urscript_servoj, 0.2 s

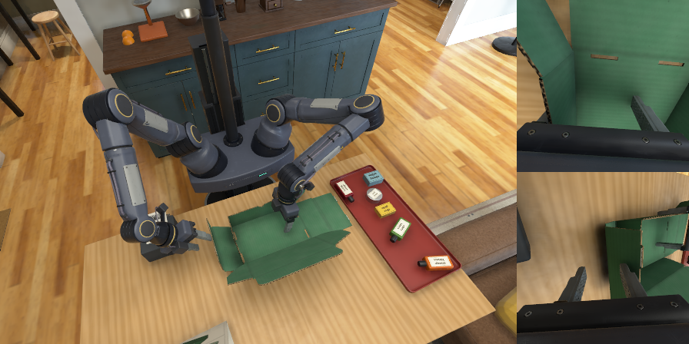R joints 12 23 -8 102 19 61 -30, 429 -241 91, 1 56 -83, 1 83 56, 51. L joints 23 59 61 112 -72 64 -15, 409 43 15, 3 -16 -99, 100 0 3, 88. Torso joints 427. Base. Camera 849 -153 901, -60 17 -78, 35 93 -6
servoj([0.2167, 0.4068, -0.1471, 1.7824, 0.3299, 1.0591, -0.5242]) # right
rq_move(138) # right
servoj([0.4080, 1.0255, 1.0587, 1.9523, -1.2518, 1.1209, -0.2620]) # left
rq_move(50) # left
set_torso([0.427])
set_base([0.000, 0.000, 0.0000])

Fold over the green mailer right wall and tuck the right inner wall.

servoj([0.1896, 0.3868, -0.1222, 1.8229, 0.3564, 1.0449, -0.5026]) # right
rq_move(137) # right
servoj([0.4117, 1.0459, 1.0528, 1.9419, -1.2429, 1.1186, -0.2818]) # left
set_base([0.000, 0.000, 0.0001])
